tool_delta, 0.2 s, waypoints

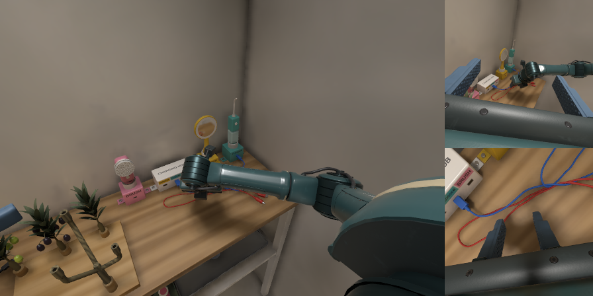R -53 516 471, 3 86 52, 100 0 -6, 42. L -279 193 170, 53 7 84, 84 4 -53, 110. Base. Head -32 37. Camera 585, 0 60 80, 100 0 0

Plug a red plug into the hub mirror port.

R518519511484499526500 L501500500 B500500500
